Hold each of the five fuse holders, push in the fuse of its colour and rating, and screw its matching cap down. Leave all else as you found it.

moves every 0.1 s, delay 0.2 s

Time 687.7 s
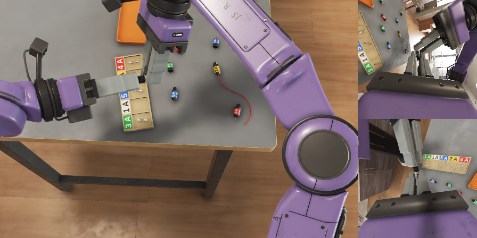C569 R488653328478585453456534583012e545615283 L482651326589528536542418461011e360639264

L500500500549515519500
R499500500496499498500
L500500500511504504500
R500500499
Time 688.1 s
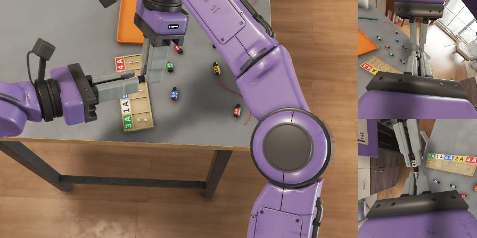C569 R488653328483582445455544578012e536614285 L481651326589528536544469416011e360645265

hold
hold
hold
L500500500500500500510
L500499500500500500508
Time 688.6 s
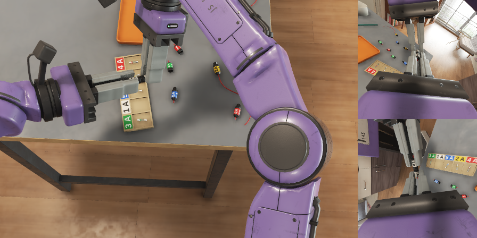C569 R488653328484581444455545577012e535614285 L481651326589527536542479412011e360646265

hold
hold
L500500500489496496500
L501500499470491488500
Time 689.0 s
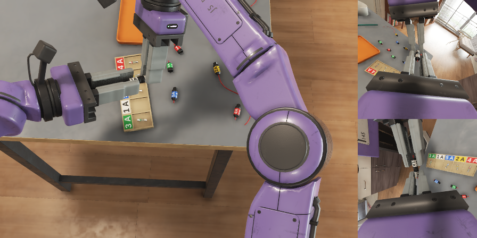C569 R488653328484581444455545577012e535614285 L481651326589527536542479412019e360646265

L500500499452485481500e499488500
L500500499441482476500
L500500500436480474500
L500499500435480474500e499481499
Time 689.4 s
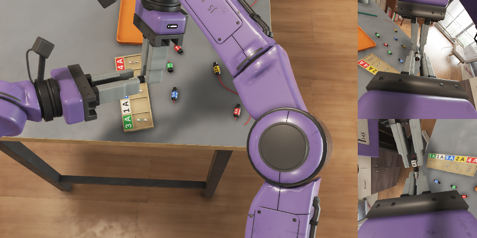C569 R488653328484581444455545577012e535614285 L482651326589527536545455423019e360644265

L500499500434480474500
L500499500434480474500
L500499500434480474500
L500499500434480474500
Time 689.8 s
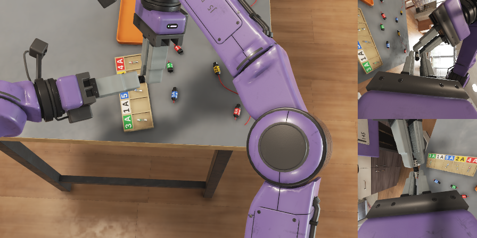C569 R488653328484581444455545577012e535614285 L482651326589527536535408482019e360639264

L500499500435480474500
L500499500435480474500
L500499500435480474500
L500499500434480474500
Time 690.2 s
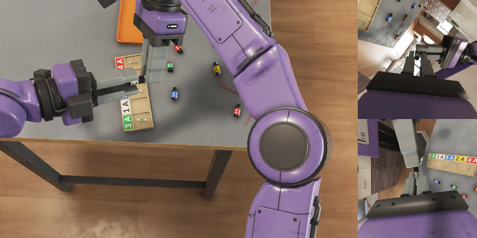C569 R488653328484581444455545577012e535614285 L482650326589527536504416554019e360630264

L500500501434480474500
L500500501434480474500
L500500501435480474500
L499500500435480474500
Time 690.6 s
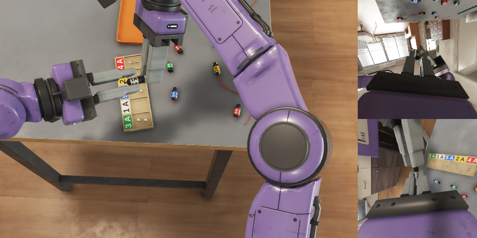C569 R488653328484581444455545577012e535614285 L482650326589527536470476592019e361624263

L499500500446483479500
L500500500465489486500
L500500500483495493481
hold
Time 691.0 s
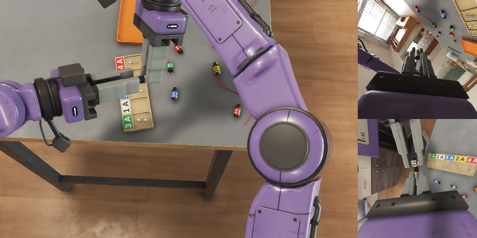C569 R488653328484581444455545577012e535614285 L481650326589527536455541579019e363620262

hold
hold
hold
hold
